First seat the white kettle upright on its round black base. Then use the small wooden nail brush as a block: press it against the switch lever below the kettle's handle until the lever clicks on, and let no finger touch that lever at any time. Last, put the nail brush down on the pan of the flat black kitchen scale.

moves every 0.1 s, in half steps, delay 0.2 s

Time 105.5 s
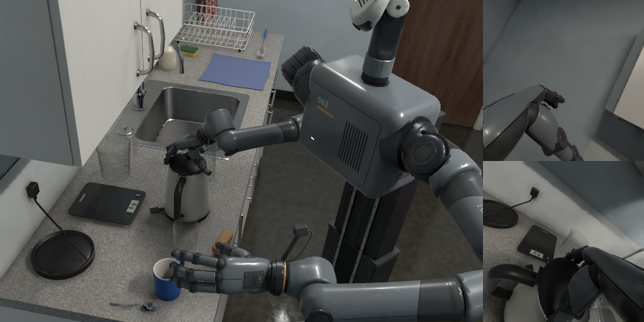C538 R474748558500600500410500544096t516465608i530613619m506614621r481612618e580708582 L496681408424527559565535568096t517513622i529394623m506393625r482393621e631659384

Ri500500499m500495502r500495502
Rm500498500r501495501
Rt500509506i499488505m500496500
Rt499520512i499480507m500491501
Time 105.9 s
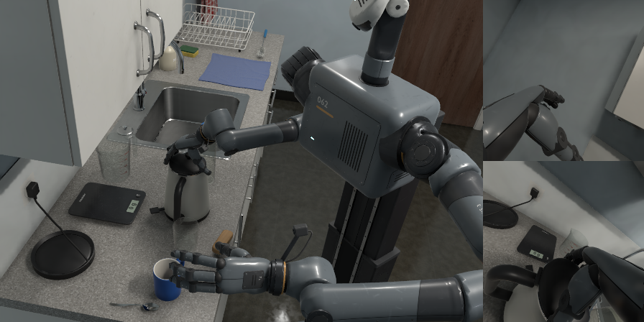C538 R474747559500600500410500544096t517465608i530612620m506610623r482606621e580708582 L496681408424527559565535568096t517513622i529394623m506393625r482393621e631659384

Rt499529515i498474507m500487502r500494501
Rt500527512i498477506
Rt500531511i498475506m500486502r500495501
Rt500532510i498474505m500485501
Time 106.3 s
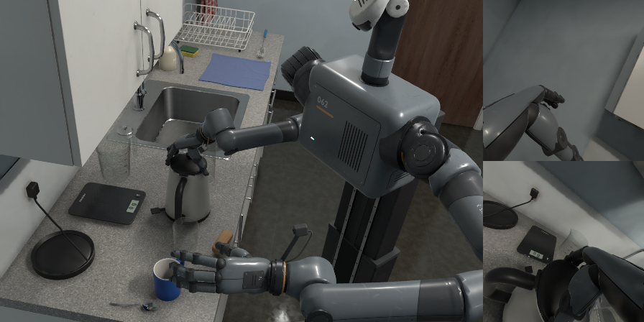C538 R474747558500600500410500544096t516474616i529605623m506606624r482602622e580708582 L496681408424527559565535568096t517513622i529394623m506393625r482393621e631659384

Rt500532510i498473505m500485501
Rt501532511i498473505m500486501
R500506504
R498504506500498500500
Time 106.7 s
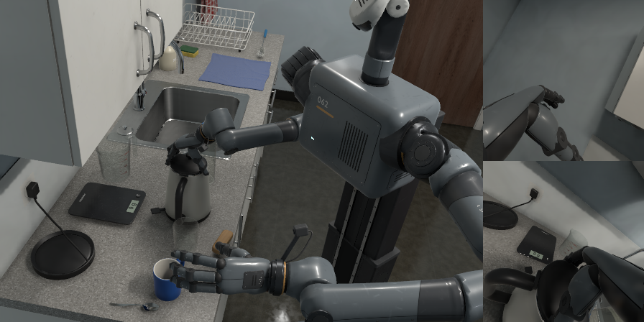C538 R474747558500600500410500544096t516474616i529605624m506605624r483601622e580708582 L496681408424527559565535568096t517513622i529394623m506393625r482393621e631659384

R493504512500494500500i498475505m500487501
R487502519500492498500
R481502523500486498500i499478504m500490501
R479504521500478500500r500498500
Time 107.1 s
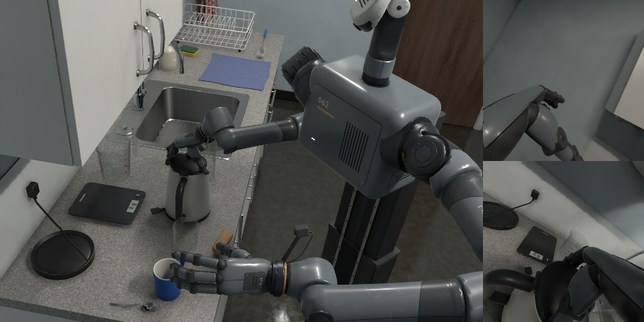C538 R473747559500600500409500542096t516471614i529603624m506602625r483599622e579708583 L496681407424527559565535568096t517513622i529394623m506393625r482393621e632660384

R479504515500470502500
R482504509500466502500
R486504503500464500500i499480503m500494500r500498500
R490506499500464502500e492466542
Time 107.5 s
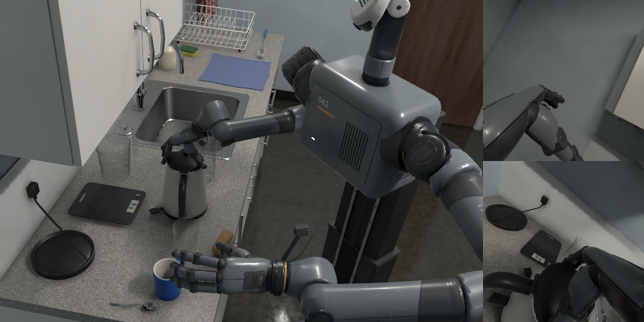C538 R469746563501600499403501525096t516469613i529601625m506599626r483597622e577705589 L496681408424527559565535567096t517513622i529394623m506393625r482393621e631659384

R492506496500464502500e492464540
R494506496500462502500i499482503m500495500r500498500
R492506496500462502500
R492506498500464502500
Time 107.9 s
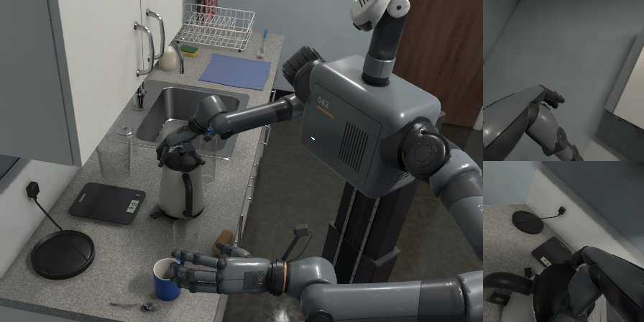C538 R467746562501600500400501499096t516469613i529601625m506599625r483596622e574698598 L496681408424527559565535568096t517513622i529394623m506393625r482393621e631659384

R494506496500464502500i499482503r500497500
R496506496498462502500
R496506496498462502500i500482503
R496506496500464502500i500482503r500497500
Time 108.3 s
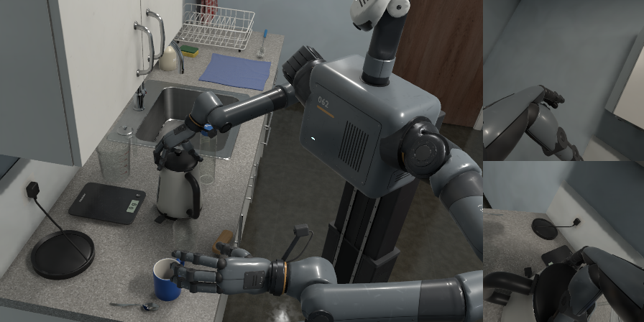C538 R466746561501600500404501472096t516469613i529601625m506599625r483595622e570690606 L496681408424527559565535568096t517513622i529394623m506393625r482393621e631659384

R496506496498462502500t501537513i500483503r500497500
R496506498498462502500i500483503r500497500
R498506500498462502500t500535513i500483503m499495500r500498500
R500508502498462502500i500482503r500497500e471460518
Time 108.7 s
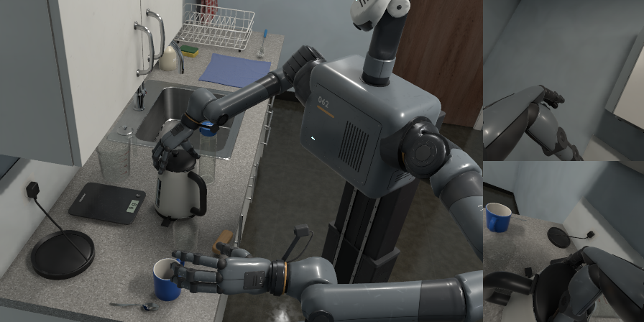C538 R465746560501600500415501447096t517470613i529601625m506599625r483595622e564680613 L496681408424527559565535568096t517513622i529394623m506393625r482393621e631659384

R500508504498464502500i500482503r500497500e480482507
R500508504496464502500t498534512i500482503e484498501
R500508504496462502500i500482503r500498500e488502501
R502508504498462502500t497534512i500482503r500499500e480502499
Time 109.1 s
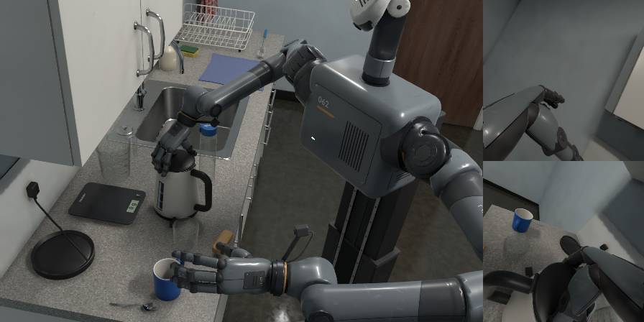C538 R466746560502600501432502427096t518470614i529602625m506600625r483596621e557672617 L496681407424527559565535568096t517513622i529394623m506393625r482393621e631659384

R500508504496462502500i500482503
R500508504496462500500i500483503r500498501
R500508504496462500500i500483503r500497501
R500508502496462502500i500483503r500495501
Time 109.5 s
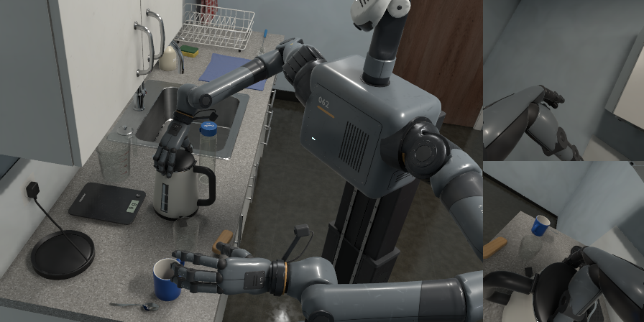C538 R466746560501600501454502411096t517470614i529602625m506600625r483596621e553671617 L496681407424527559565535568096t517513622i529394623m506393625r482393621e631660384

R500506502496462500500i500483503
R500506504496466500500i501483503
R498508502496474500500i501483503m499494500
R498508502496482500500i501483503m499494500
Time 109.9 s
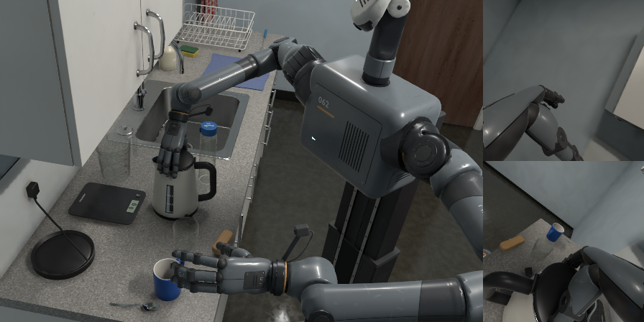C538 R467746561501600502479502402096t516470614i529602625m506600625r483596622e547671617 L496681408424527559565535568096t517513622i529394623m506393625r482393621e631659384

Ri501483503m499494500
Ri501483503m499494500
Ri501484503m499494500
Ri501484503m499494500
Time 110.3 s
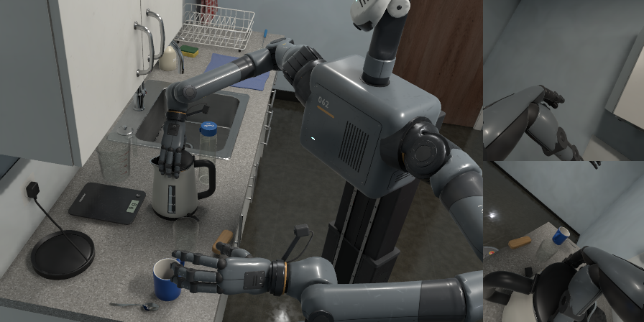C538 R467746561500600502488502401096t516470614i529602625m506600625r483596622e545672617 L496681407424527559565535568096t517513622i529394623m506393625r482393621e631659384

R498502502500500500500i501484503m499494500r500495501
Ri501484503m499494500r500495501
Rt499534512i501484503m499494500r500495501
Ri501484503m499494500r500496500
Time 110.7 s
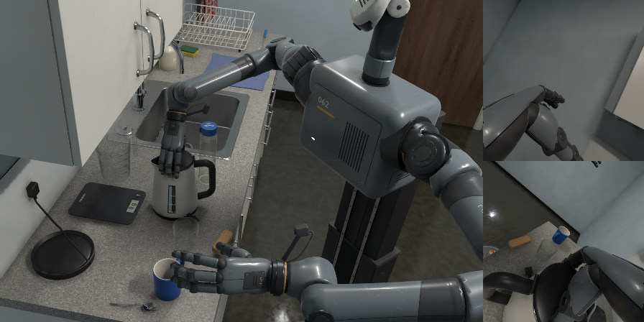C538 R467746561500600503487503401096t516471614i529602625m506600625r483596622e545671617 L496681407424527559565535568096t517513622i529394623m506393625r482393621e632659384

R498500502500500500500i501484503m499494500r500496500
Ri501485503m499494500r499496500
R498502502t500534512i501485503m499494500r500495501
Rt501534512i501486503m499494500r500495501
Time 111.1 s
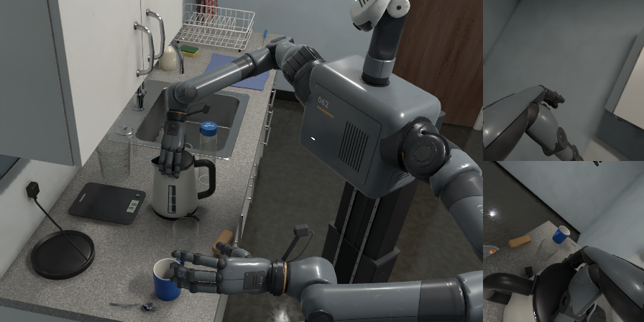C538 R467746561500600504487504401096t515471614i529601625m506600625r483596622e545671617 L496681407424527559565535568096t517513622i529394623m506393625r482393621e632659384

Rt501532512i501487503m499495501r499495501
Rt500514507i501494502m500498500r500498500
Rt500499500i500501500m500500499r500500499
Rt500499499i500502500m500501500r500501500
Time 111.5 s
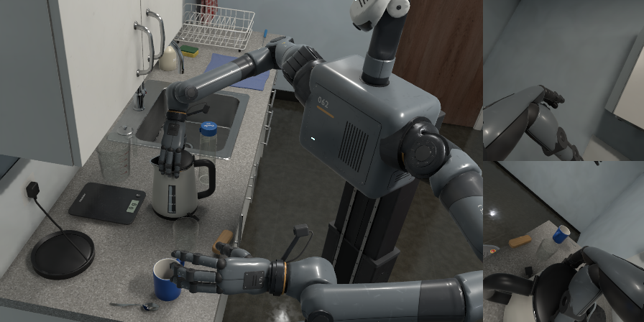C538 R467746561500600504487504401096t515471614i528600625m506600625r483596622e545670617 L496681408424527559565535568096t517513622i529394623m506393625r482393621e631659384

Rt500499498i500502499m500501500r500502500
Rt500498497i500501499m500501500r500502501
Rt500498498i500503499m500503500r500503500
Rt501494495i502515493m500514495r499514496
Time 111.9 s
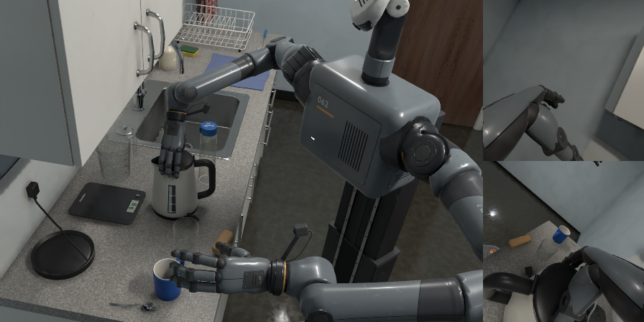C538 R467746561500600504487504401096t515469612i529602625m506602625r483598622e545671617 L496681408424527559565535567096t517513622i529394623m506393625r482393621e631659384

Rt502493493i502520487m500522488r498524488
Rt502495495i502521485m500522486r497525486
Rt501498498i502513490r498516489
Ri501509493m500509493r499508493
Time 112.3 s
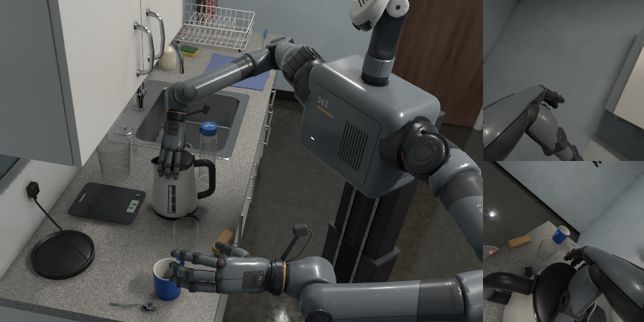C538 R467746561500600503487503401096t516464607i530618616m506618617r481616615e545671617 L496681408424527559565535567096t517513622i529394623m506393625r482393621e631659384

Rm500505496r499506495
hold
hold
hold
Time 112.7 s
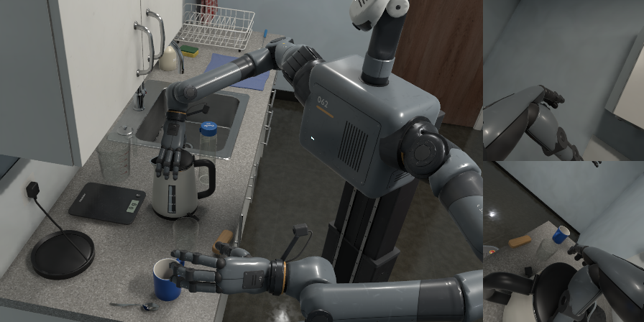C538 R467746561500600503487503401096t517463606i532629607m506630608r480629605e545671617 L496681408424527559565535567096t517513622i529394623m506393625r482393621e631659384

R500498500496498500500
R500492500494496500500
R500480500494496498500
R502468500
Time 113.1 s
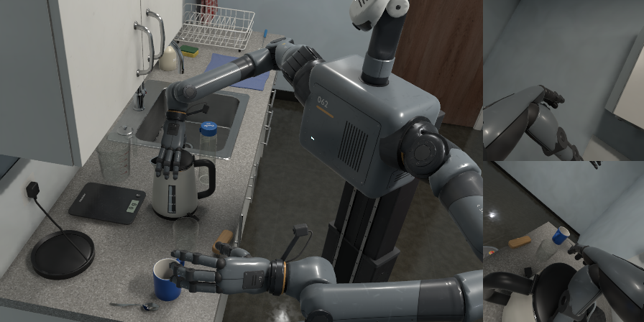C538 R467746561500600501488501401096t517463606i532630607m506631608r479631604e545671617 L496681408424527559565535568096t517513622i529394623m506393625r482393621e631659384

R504464498502496500500
R508464494506494502500
R515474485512488501500
R525488479520480503500e490486503
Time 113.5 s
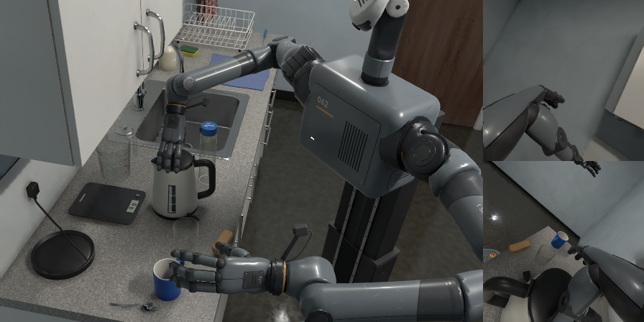C538 R467739561500600500491500400096t517463606i532630607m506631608r479631604e546670617 L496681408424527559565535567096t517513622i529394623m506393625r482393621e631659384

R533502472528472505500e484490501
R538514466534466506500e468480500
R542520462538464506500
R544522460538464506500
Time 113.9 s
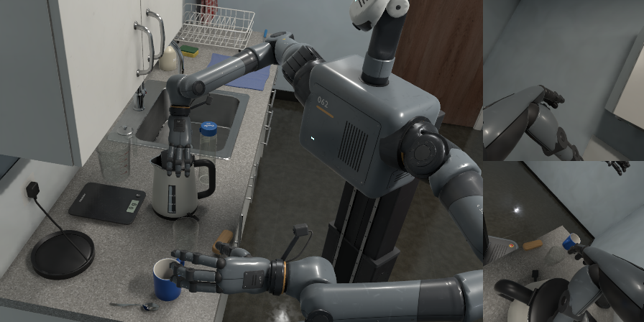C538 R473737556496598518508518402096t517463606i532630607m506631608r479631604e544667618 L496681408424527559565535568096t517513622i529394623m506393625r482393621e631660384

R546522460538464506500
R548524461538464506500
R544524466534466506500e408468463 Le498500500
R543522470534466506500e426514462
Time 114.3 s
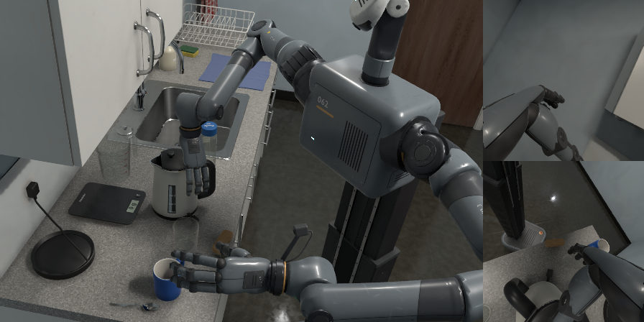C538 R482742549482588544532547418096t517463606i532630607m506631608r479631604e530658616 L496681408424527559565535568096t517513622i529394623m506393625r482393621e632660384

R541520478532464504500e477592475
R539520482528460505500e527646483
R538518494524456505500e563646483
R533512510520454503500e589618485
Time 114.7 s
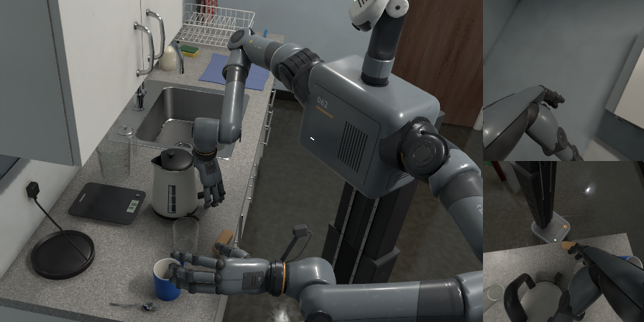C538 R490746543464573558548568444096t517463606i532630607m506631607r479631604e515663609 L496681407424527559565535568096t517513622i529394623m506393625r482393621e632660384

R527510523516450499500e616592492
R524510531514448499500e632566493
R522508537514448499500e634540495
R520508539514448499500e628516495
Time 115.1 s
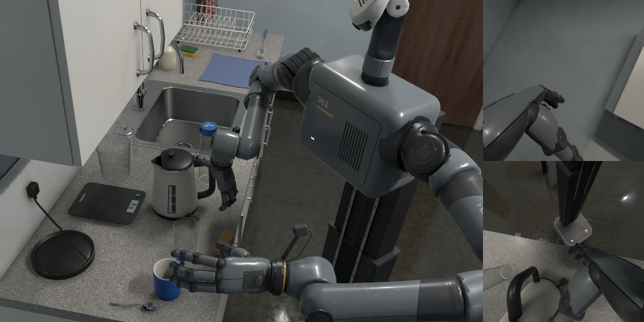C538 R496748545443565550562574475096t517463606i532630607m506631607r479631604e534690606 L496681408424527559565535567096t517513622i529394623m506393625r482393621e631659384

R518508539514448499500e620496498
R518508541514446499500e612476502
R518510541514448499500e587456514
R516508539516450501500t500501501i500498502m500498502r500497502e549438528
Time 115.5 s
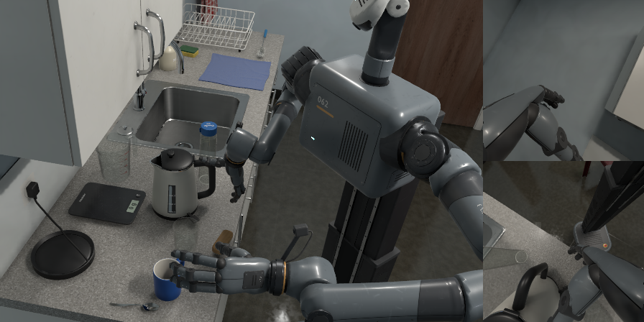C538 R499750552427561530566575508096t517463606i532630607m506631607r479631604e561694605 L496681408424527559565535567096t517513622i529394623m506393625r482393621e631659384

R514508535520452503500t500506505i499492506m500493506r501492507e514434535
R510510532526458505500t500510509i499487510m500488510r501487510e490446535
R508512530532464508500t500511508i499487509m500488509r501488509e479468521
R505510528539470512500t500511506i499489508m500488508r501487509e479488511
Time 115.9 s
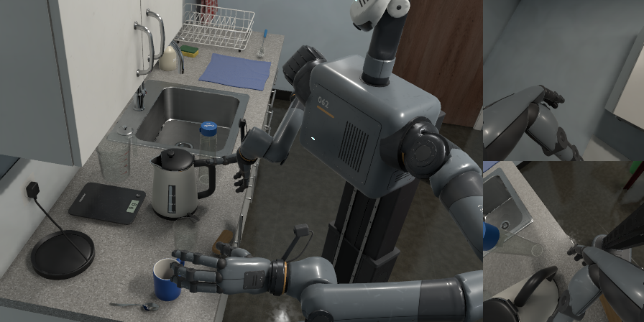C538 R502751559419557509556572541096t517466609i531626610m506627611r480626608e572683610 L496681408424527559565535567096t517513622i529394623m506393625r482393621e631659384

R505510526541472516500t500510505i499489507m500488508r501488507e476502503
R505510524541472516500i499490506m500490506r501493504
R505510526543474516500t500505502i499495503m500495503r501495503
R503510528543474518500t500504501i500497502m500497501r500497502
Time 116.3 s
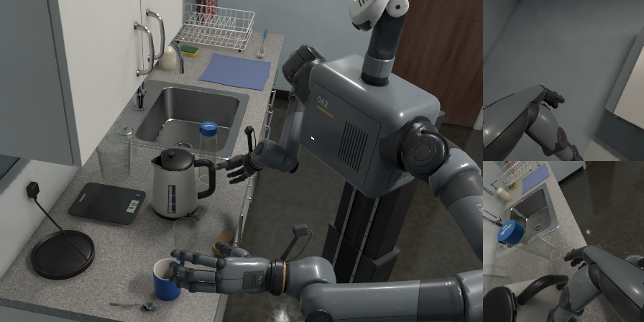C538 R503753565412547504535560572096t517479619i530611621m506612622r482611619e567679613 L496681408424527559565535568096t517513622i529394623m506393625r482393621e631659384

R503510526539476516500t500505503
R503510522533478512500t500502500i500495502m500496501
R503508514524484509500t500497499i500499501m500499501
R503504510516490505500t500502501i500499500m500499500
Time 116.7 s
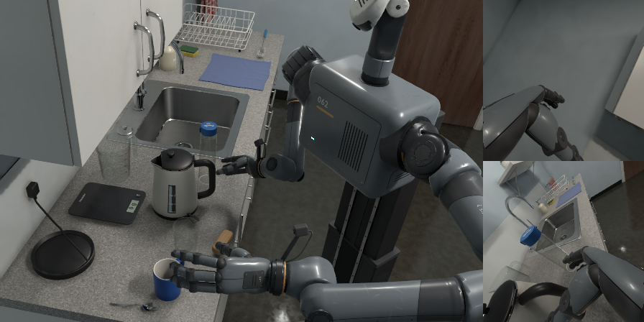C538 R504755570406535499513537592096t517485621i529607623m506608624r482607621e563681613 L496681408424527559565535567096t517513622i529394623m506393625r482393621e631659384

Rt500512503i500495501m500498500
Rt500503502i500502500m500501500
R500500500500500500500m500501500
hold
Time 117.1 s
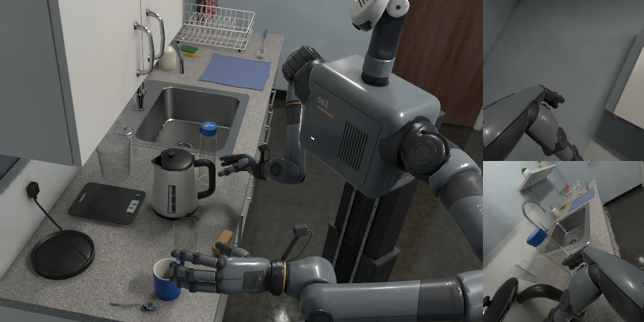C538 R504756572405532496505528596095t517491623i528599626m506605625r482607621e561682613 L496681408424527559565535568096t517513622i529394623m506393625r482393621e631659384

hold
Rt511507502i501507497m500502500
Rt542533500i501514494m500510498r499506498
Rt560563485i503529482m500525493r498516493
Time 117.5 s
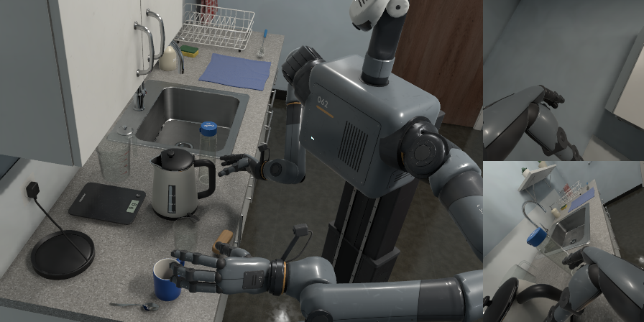C538 R504756572405532496505528596096t517487622i529604624m506607625r482607621e561682613 L496681408424527559565535568096t517513622i529394623m506393625r482393621e631659384

Rt548586464i504535474m500535485r497530483
Rt505588452i503525479m500529484
Rt482561464i501512489m500518487r498520484
Rt483526485i501505494m500508493r499507493
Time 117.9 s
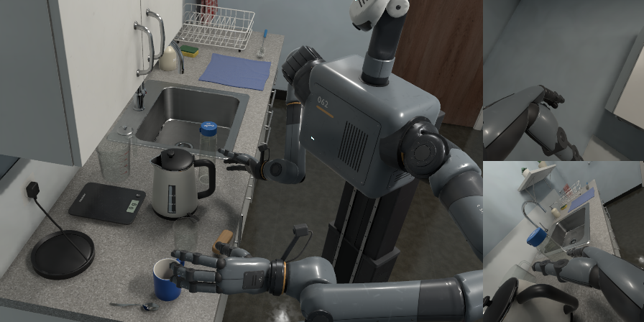C538 R504756572405532496505528596062t583557601i532634606m506637615r480629611e561682613 L496681408424527559565535568096t517513622i529394623m506393625r482393621e631659384

Rt493506497i500500499m500502498
Rt499500501i498478511m500486509r501493506
Rt501498502i495455511m500461514r503473514
Rt502497503i495448502m500448507r505452510
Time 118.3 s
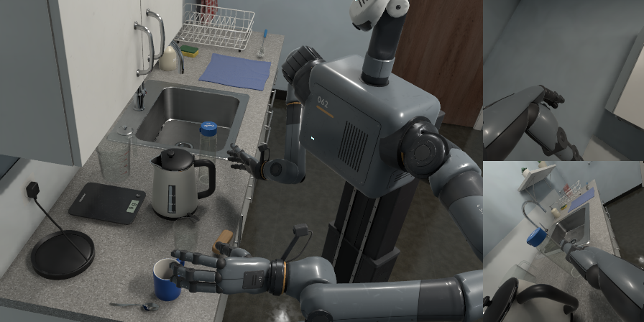C538 R504756572405532496505528596028t565599576i533638602m506648606r479640601e561682613 L496681408424527559565535568096t517513622i529394623m506393625r482393621e631659384

Rt502496503i497463492m500452496r505448499
Rr503467493
Rm500489495
Rr500495497
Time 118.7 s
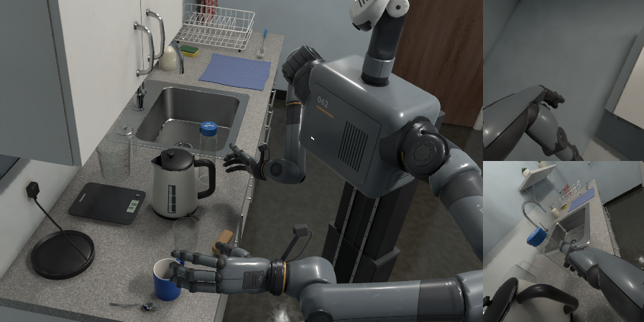C538 R504756572405532496505528596000t566596579i527584607m506591614r484587610e561682613 L496681408424527559565535568096t517513622i529394623m506393625r482393621e631659384

hold
R492502498500500502500
R482504497
R468508496502502502500
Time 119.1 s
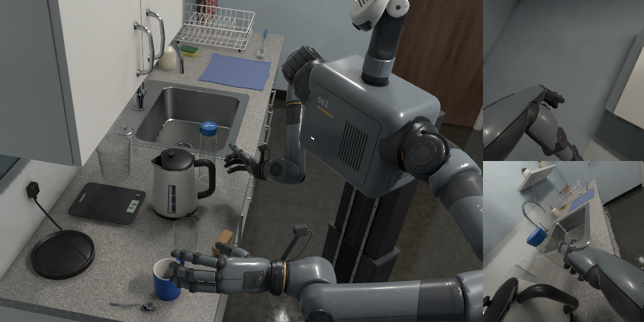C538 R504756572405531496505528596000t566595579i527581605m506585611r484579606e561682613 L496681408424527559565535568096t517513622i529394623m506393625r482393621e631659384

R458512494502502504500
R452514492502500506500
R452514492502500504500
R453514490502502504500
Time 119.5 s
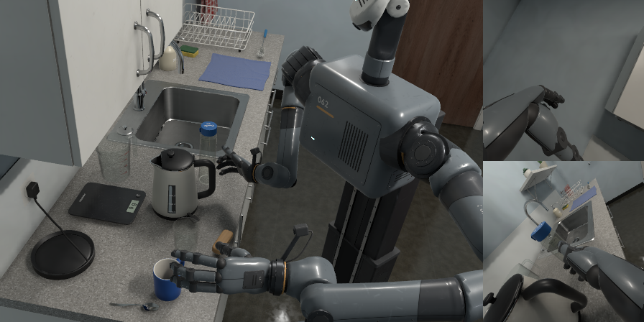C538 R496758571404529497505527596000t566595579i527581605m506585611r484579606e559685611 L496681408424527559565535568096t517513622i529394623m506393625r482393621e631659384

R457512490502502504500
R467506488
R479502483i500495498m500494498r500495498
R487500483i499487493m500485492r501487493
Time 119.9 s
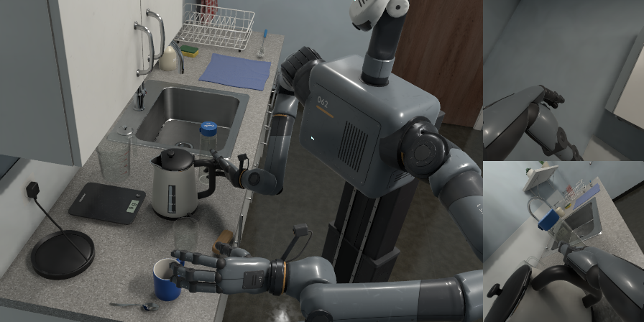C538 R486760569403525499505525597000t566595579i527581605m506585611r484579606e555691607 L496681408424527559565535568096t517513622i529394623m506393625r482393621e631659384

R493498486r501487492
R497498490i499489492m500487491r501488491
Ri499490491m500489490r501490490
Ri499491491m500490490r500501501
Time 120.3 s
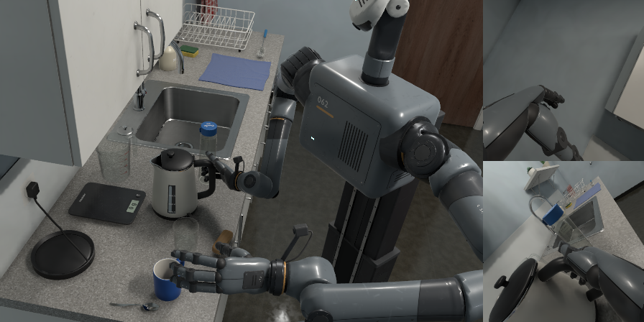C538 R484760565403526499505525597000t566595579i526569599m506571604r485567599e553694606 L496681408424527559565535568096t517513622i529394623m506393625r482393621e631659384

R500500498500500502500i500492490m500491489
R500500500i500494490m500493489
R498500500500500502500i500497496m500493489
R498498502500500504500i500499499m500499499r500497498
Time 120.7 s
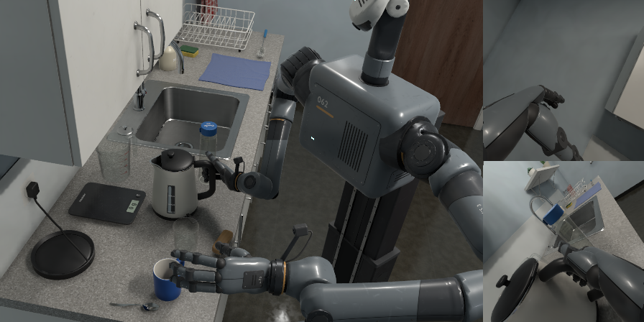C538 R483760565403524498505525597000t567595579i526558587m506559591r485565598e553695605 L496681408424527559565535567096t517513622i529394623m506393625r482393621e631659384

Ri500499498m500499498
R500498500500500502500i500498497m500499497r500496497
R498498500500500502500r500496496
R498498500500500502500i500498496m500498496r500495496
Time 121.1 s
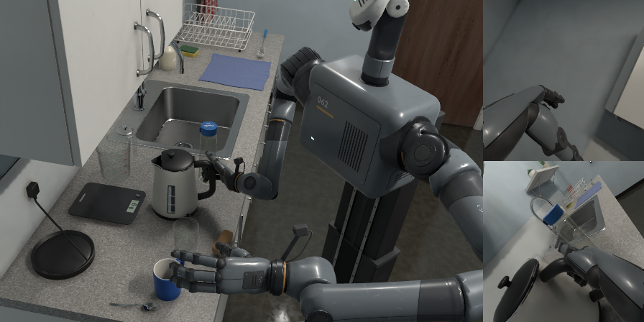C538 R483760565402522498504525597000t567595579i526557585m506556587r485563597e553695605 L496681408424527559565535568096t517513622i529394623m506393625r482393621e631659384

Ri500498496m500498496r500496496
Rm500498496r500497497
Rm500498496r500497497
Ri500498496m500498496r500497497
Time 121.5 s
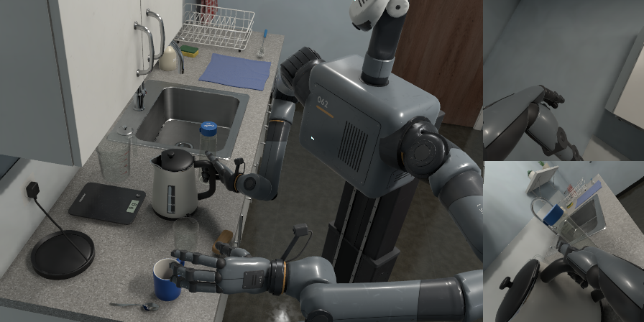C538 R482759565402520499504525597000t567595579i525555583m506554584r486559592e553695605 L496681408424527559565535567096t517513622i529394623m506393625r482393621e631659384

Rr500497497
Rm500498496r500497497
R500496500500500500500i500498496r500498497
R498492498500500504500m500498496r500498497
R494486498502498508500r500498497
R490478497503496510500i500498496m500499496r500498497
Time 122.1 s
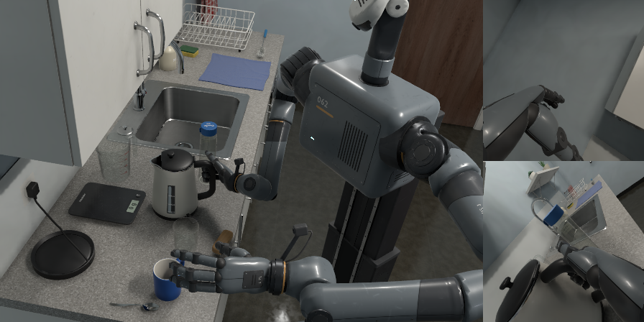C538 R482759565402519499503525597000t567595579i525554583m506550582r486555587e552695605 L496681408424527559565535567096t517513622i529394623m506393625r482393621e631659384

R488474497503496514500m500499496r500498497
R488472497503496516500m500499496r500498497
R490470499503496516500i500498496m500499496r500498497
R490470499503496514500m500499496r500498497
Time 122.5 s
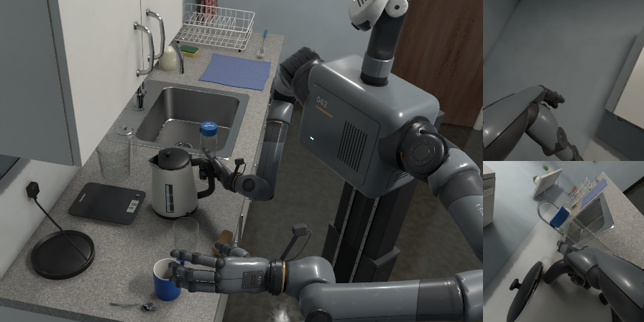C538 R479755565400509497499522597000t568594579i525553582m506548578r486554584e551696604 L495681408424527559565535568096t517513622i529394623m506393625r482393621e631659384

R492468498503496512500m500499496r500498497
R492462496503496512500m500499496r500498497
R494456498t498501500r500499497
R500454498500500506500t497502500m500499496r500499497
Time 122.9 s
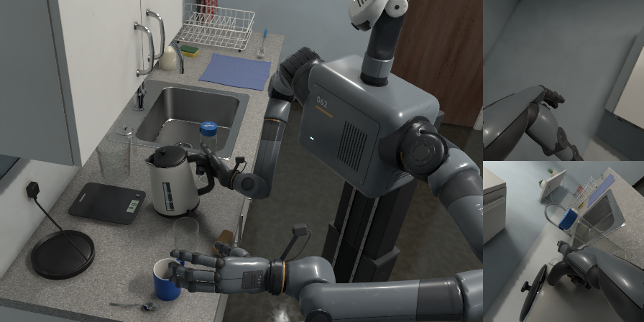C538 R477749564400501494494520598000t567595579i525552583m506546575r486552580e549695605 L495681408424527559565535567096t517513622i529394623m506393625r482393621e631659384

R504458498r500499497
R502470498m500499496r500499497
R502482500t501499500r500499497
Rm500500496r500499497
